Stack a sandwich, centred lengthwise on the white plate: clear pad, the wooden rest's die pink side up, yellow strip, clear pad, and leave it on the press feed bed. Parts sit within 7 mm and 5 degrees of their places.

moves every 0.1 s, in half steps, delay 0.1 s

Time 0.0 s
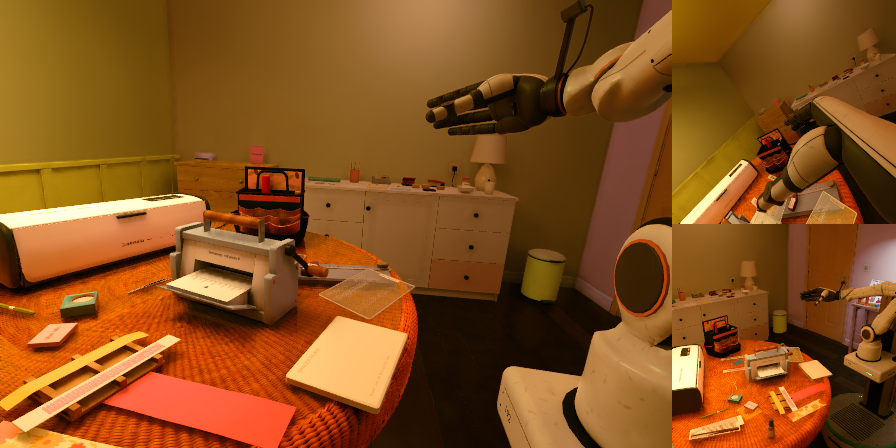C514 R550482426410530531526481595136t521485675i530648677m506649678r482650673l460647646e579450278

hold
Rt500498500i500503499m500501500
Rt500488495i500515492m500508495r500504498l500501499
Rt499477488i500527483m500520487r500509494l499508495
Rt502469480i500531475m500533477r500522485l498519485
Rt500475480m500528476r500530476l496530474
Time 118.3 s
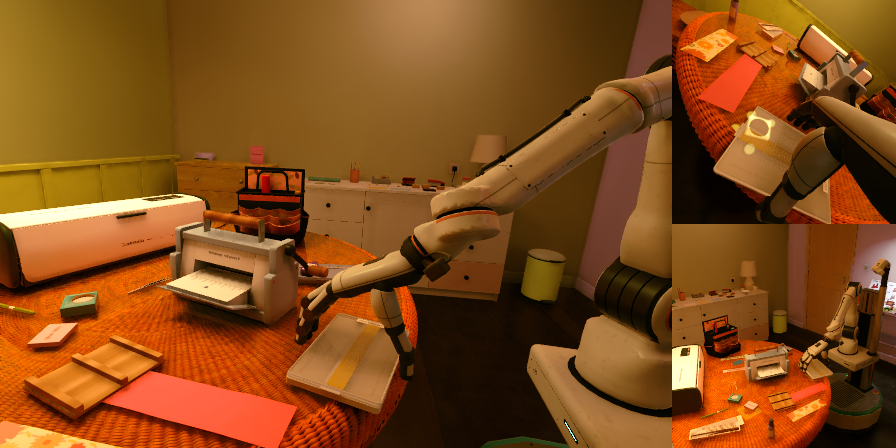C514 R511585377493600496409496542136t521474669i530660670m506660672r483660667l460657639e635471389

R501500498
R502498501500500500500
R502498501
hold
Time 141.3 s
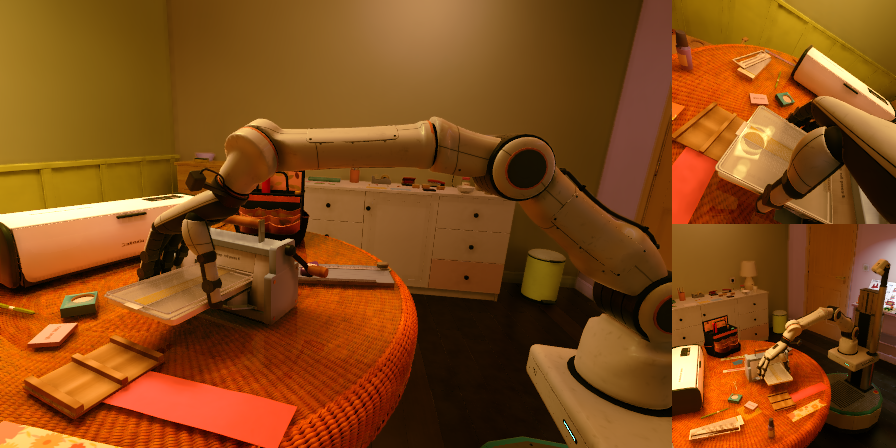C514 R433567395494599489410499543136t523482674i529652676m505648678r482649673l460645647e573505390

R504496507502502501500
Rt498540506
hold
hold
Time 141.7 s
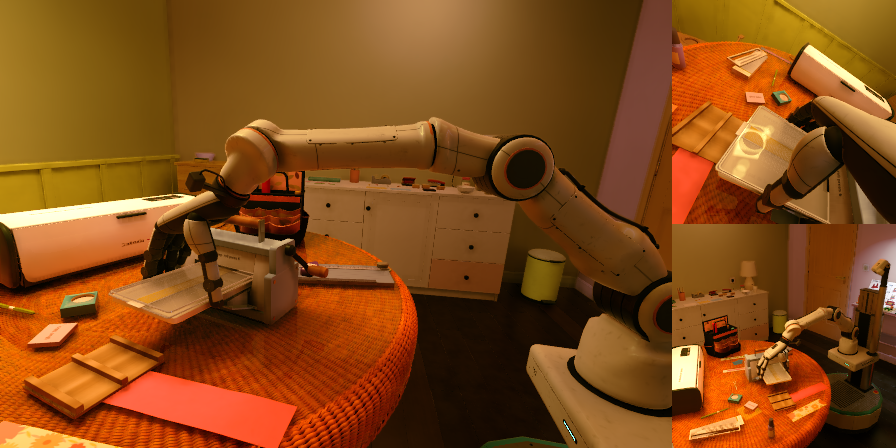C514 R433567397494599490411499545136t522482674i530652676m505648678r482649673l460645647e573505391

hold
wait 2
R501498502
hold
R503500503t498540506m502489501
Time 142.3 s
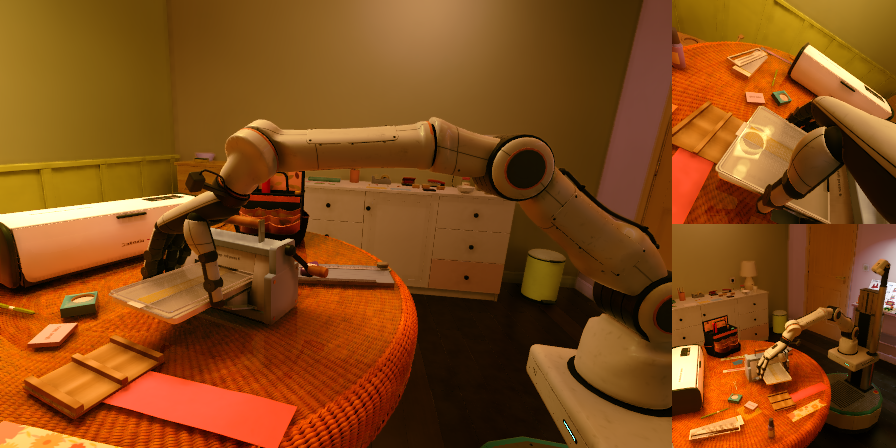C514 R433567397494599490410499545136t522482674i530651676m505648678r482649673l460645647e573505391

R504498501
R504500501
R502498501
R502498501
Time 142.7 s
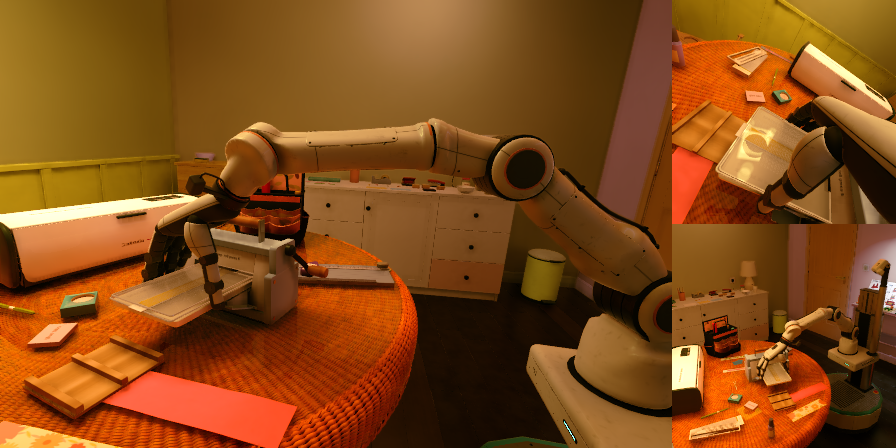C514 R433568397494599490411499545136t521482674i530651676m506648678r482649673l460645647e573505391

R502494501
hold
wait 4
R503494503
R505494505
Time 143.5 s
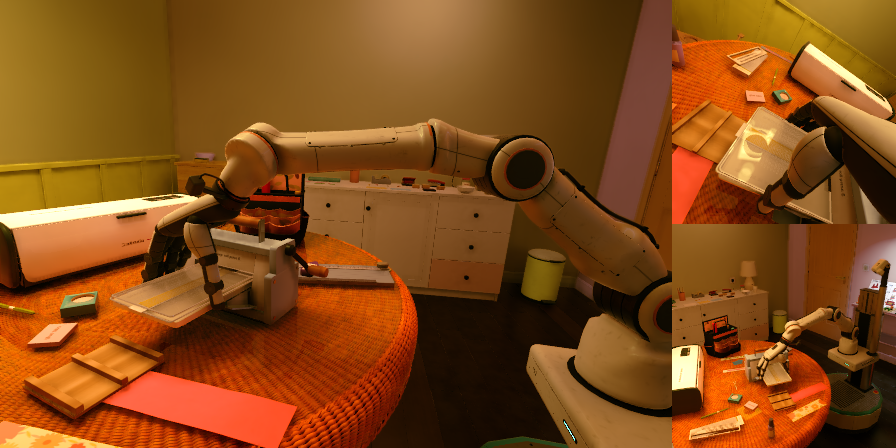C514 R433568397494599490411499545136t521482674i530651676m506648678r482649673l460645647e573505391

R505496510
R507496512502500499500
R509494513
R509494513502500499500
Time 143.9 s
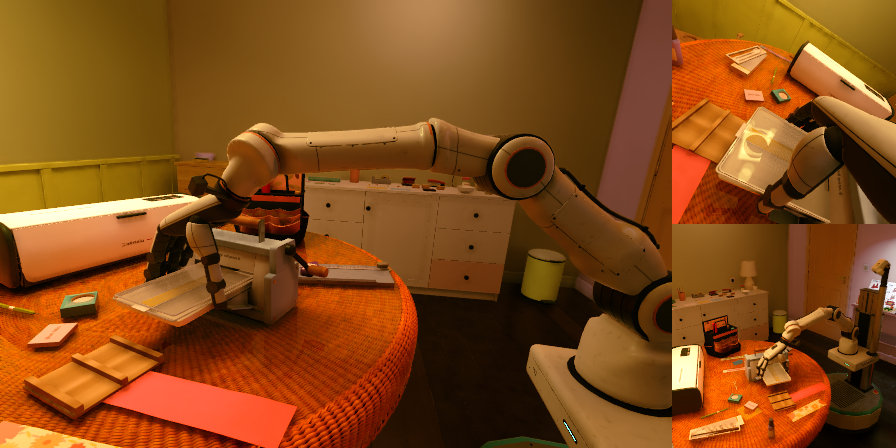C514 R434569398494599491410499545136t521482674i530651676m506648678r482649673l460645647e573505391

R507494512
hold
hold
R505498505
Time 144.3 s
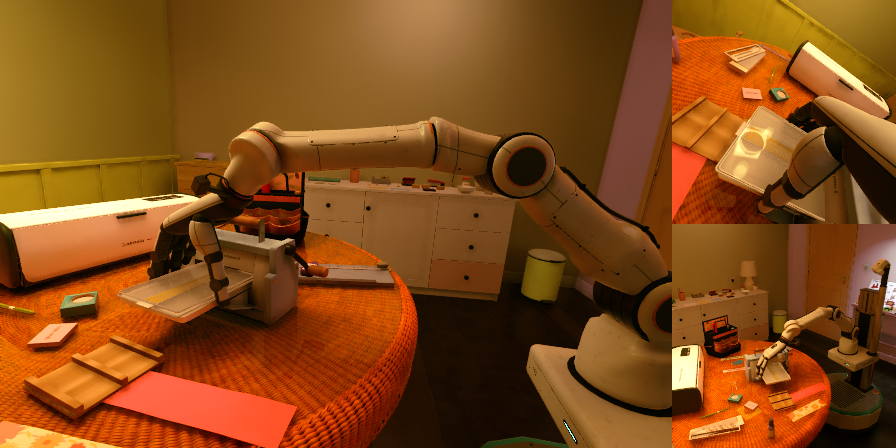C514 R435568400495600492410499544136t521482674i530651676m507648678r482649673l460645647e573504392

Ri499477505m499489501r500493502
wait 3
R505500505t499530506i499484505m500492501r500496501
Rt499510503i500495502m500497501r500499500
R504498507502502501500t500499500i500500499m500501500r500501500l500501500
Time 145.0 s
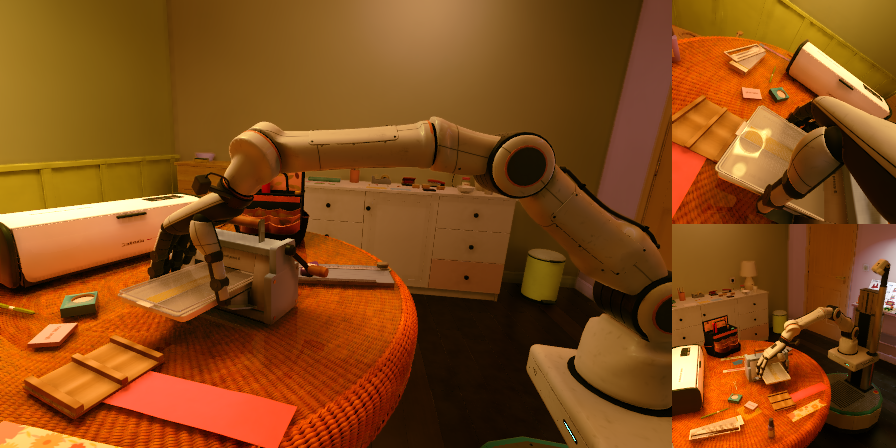C514 R435568400495600492410499544136t522482674i530652675m506648678r482649673l460645647e573504392

Rt499499500i500500499m500501500r500501499l500502499
Ri500499500l500500499
Rt499501500i499500500l500502499
Rt499499499i500503498m500503498r500503498l499505497
